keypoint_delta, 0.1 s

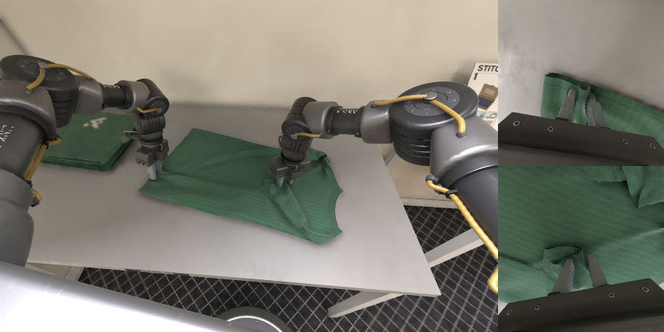R 124 603 436, -2 100 7, 95 0 31, 27. L -333 610 476, -16 96 -23, 28 26 92, 22. Base. Head 12 50. Camera 635, 0 77 64, 100 0 0

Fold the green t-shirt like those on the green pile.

R505466501495501501504500503 L500470508504503512499498493 B500500500
